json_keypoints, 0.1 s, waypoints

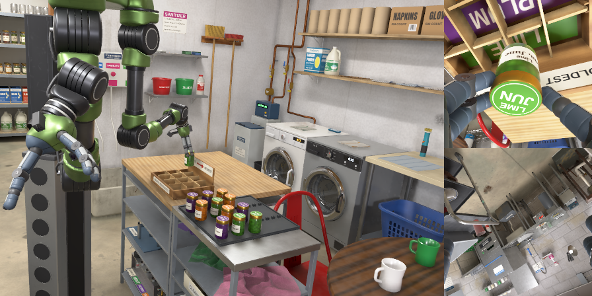R 287 -676 1304, 43 -70 -57, 88 19 43, 126, tips 0 -75 146, 12 74 147, -12 74 147. L 211 613 1026, 29 6 -95, -27 96 -2, 41, tips 0 29 145, 12 -30 147, -12 -29 146. Base. Camera 651 -1230 1549, -14 96 -25, 98 17 8
{"right": {"points": [235.8, -591.8, 1372.6, 222.6, -689.8, 1272.8, 351.7, -661.8, 1335.4], "thumb": [0.0, -74.9, 145.6], "index": [11.5, 73.6, 146.7], "middle": [-11.5, 73.6, 146.7]}, "left": {"points": [175.3, 605.1, 1140.3, 202.5, 642.1, 1025.3, 218.8, 583.2, 1026.4], "thumb": [0.0, 28.7, 144.8], "index": [11.5, -29.6, 146.6], "middle": [-11.5, -29.3, 146.5]}, "base": [0.0, 0.0, 0.000]}

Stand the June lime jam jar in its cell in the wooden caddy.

{"right": {"points": [236.2, -592.3, 1374.2, 222.3, -689.0, 1273.3, 351.8, -662.0, 1335.2]}, "left": {"points": [147.7, 662.9, 1120.9, 176.8, 693.2, 1006.1, 189.4, 648.3, 1006.9], "thumb": [0.0, 14.3, 140.8], "index": [11.5, -17.6, 143.7], "middle": [-11.5, -17.2, 143.5]}, "base": [0.0, -0.1, 0.000]}
